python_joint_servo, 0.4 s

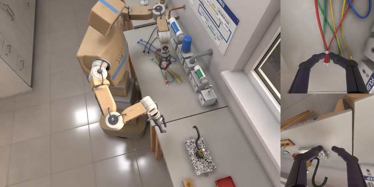R joints 64 61 -61 107 -83 -35 33, 453 -426 111, 44 -15 -88, -4 98 -19, 23, tips 0 -20 146, 0 20 147. L joints 97 8 -104 90 -72 3 18, 399 89 97, 4 -6 -100, 89 45 1, 7, tips 0 12 145, 0 -12 145. Torso joints 502. Base. Camera 446 -908 1328, -14 51 -85, 98 17 -6
right.servo_j([1.125, 1.063, -1.068, 1.870, -1.454, -0.608, 0.572])
right.gripper.move(0.023)
right.move_thumb(0.000, -0.020, 0.146)
right.move_index(0.000, 0.020, 0.147)
left.servo_j([1.690, 0.144, -1.824, 1.567, -1.262, 0.060, 0.322])
left.gripper.move(0.007)
left.move_thumb(0.000, 0.012, 0.145)
left.move_index(0.000, -0.012, 0.145)
torso.move(0.502)
base.move(0.000, 0.000, 0.000)

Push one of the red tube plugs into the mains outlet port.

right.servo_j([1.120, 1.063, -1.069, 1.869, -1.447, -0.613, 0.568])
right.gripper.move(0.024)
left.servo_j([1.716, 0.224, -1.871, 1.681, -1.222, 0.046, 0.375])
left.gripper.move(0.000)
left.move_thumb(0.000, -0.021, 0.123)
left.move_index(0.000, 0.033, 0.110)
torso.move(0.505)
